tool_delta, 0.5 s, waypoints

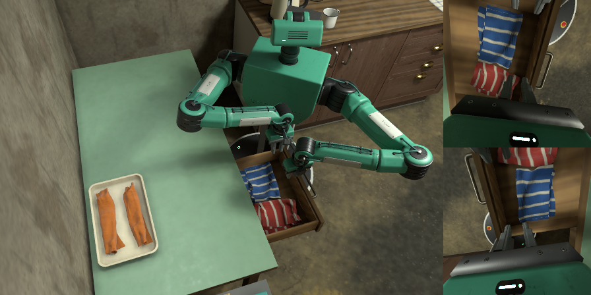R 271 1288 955, 3 99 -10, -95 0 -31, 26. L 322 1288 827, -5 99 10, 95 1 31, 20. Base. Camera 2139, 2 80 60, 100 -2 0

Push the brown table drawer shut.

R500499500500500500500 L415573509523497502487 B500500500
